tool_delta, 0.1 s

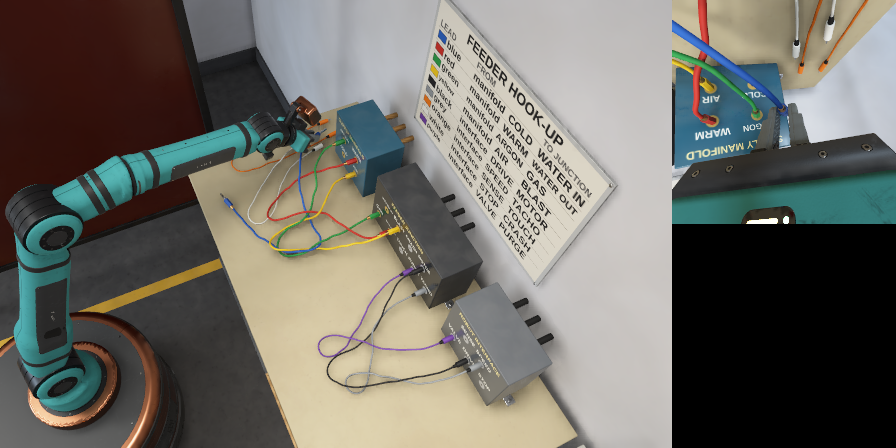R -36 1212 1059, 55 65 53, -69 0 72, 13. Camera 1352, 2 85 53, 100 -3 0

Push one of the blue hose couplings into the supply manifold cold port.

R523491534520498515487
